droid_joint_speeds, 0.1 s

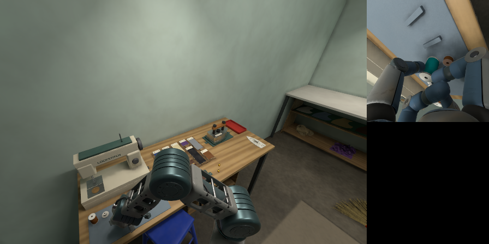R joints 53 -117 39 111 22 7 -49, 473 215 50, 49 13 -86, -27 96 0, 23, tips 0 -20 158, 21 0 124, 0 22 159, 23 0 98. Torso joints 592. Base. Camera 20 123 806, 75 -38 -54, -45 -89 0

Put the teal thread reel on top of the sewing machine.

[0.00, 0.00, 0.00, 0.00, 0.00, 0.00, 0.00, 0.95, 0.000, 0.000, 0.000, 0.000, 0.000, 0.000, 0.000, 0.000, 0.000, 0.000, 0.000, 0.000, 0.000, 0.000, 0.000, 0.00]
